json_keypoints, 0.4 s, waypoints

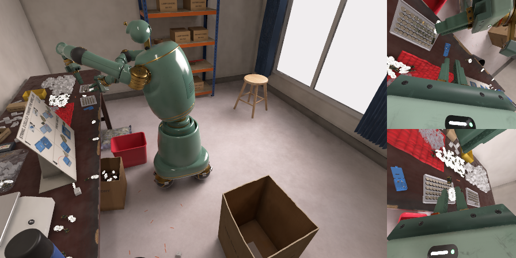R 591 110 825, 89 11 -45, 45 -42 79, 18. L 609 169 901, -34 15 -93, -84 41 37, 12. Base. Camera -431 1236 1450, 20 -78 -59, -97 -24 0
{"right": {"points": [484.9, 96.5, 879.2, 582.7, 118.4, 810.4, 600.0, 102.1, 840.5]}, "left": {"points": [648.9, 151.7, 1012.6, 595.3, 175.7, 906.8, 622.0, 162.8, 895.1]}, "base": [0.0, 0.0, 0.000]}

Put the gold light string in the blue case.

{"right": {"points": [459.7, 114.0, 881.5, 559.9, 142.5, 819.9, 573.9, 137.2, 848.6]}, "left": {"points": [648.2, 152.0, 1010.9, 594.6, 176.0, 905.0, 621.4, 163.1, 893.4]}, "base": [0.0, -0.3, -0.001]}
